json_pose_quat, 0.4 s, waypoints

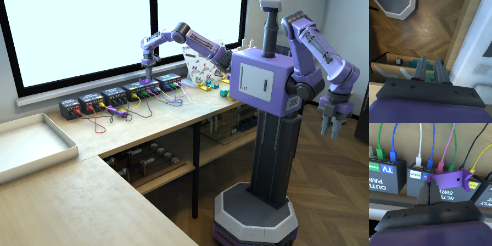R 228 -768 132, 1 0 -100, 92 38 1, 7. L 330 486 276, 0 0 -100, 0 100 0, 24. Base. Camera 1337 915 801, -57 -69 -45, -77 64 0
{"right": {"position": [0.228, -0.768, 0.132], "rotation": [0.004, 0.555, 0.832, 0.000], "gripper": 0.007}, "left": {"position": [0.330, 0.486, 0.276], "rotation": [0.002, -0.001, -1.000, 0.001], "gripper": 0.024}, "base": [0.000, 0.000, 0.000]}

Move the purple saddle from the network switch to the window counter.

{"right": {"position": [0.215, -0.686, 0.121], "rotation": [0.000, 0.266, 0.964, 0.005], "gripper": 0.000}, "left": {"position": [0.330, 0.486, 0.277]}}
